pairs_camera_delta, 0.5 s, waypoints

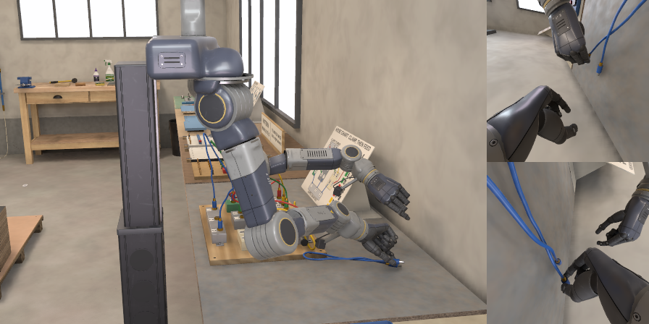R 412 272 1487, 67 74 -6, 42 -30 86, 1, tips 11 34 124, 16 57 126, 6 44 69, -9 40 61, -21 40 55. L 481 159 1611, 71 68 17, -8 -17 98, 14, tips 15 -26 124, 15 -67 125, 6 -43 74, -10 -40 66, -22 -39 59. Base. Camera 1524, -1 -97 -25

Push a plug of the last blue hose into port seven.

R: position x=-53 y=-3 z=-57 rotation rx=-0.2 ry=+0.1 rz=+0.1 grip=-1 thumb thumb_x=+8 thumb_y=+35 thumb_z=-16 index index_x=+7 index_y=-34 index_z=-19 middle middle_x=+0 middle_y=+0 middle_z=-6 ring ring_x=-1 ring_y=+1 ring_z=-5 little little_x=+0 little_y=+1 little_z=-4 | L: position x=-23 y=+65 z=-48 rotation rx=+0.1 ry=+0.1 rz=-0.1 grip=-1 thumb thumb_x=+0 thumb_y=+0 thumb_z=+0 index index_x=+0 index_y=+0 index_z=+0 middle middle_x=+0 middle_y=+0 middle_z=+0 ring ring_x=+0 ring_y=+0 ring_z=-1 little little_x=+0 little_y=+0 little_z=+0 | base forward=+0 left=+0 turn_left=+0.0
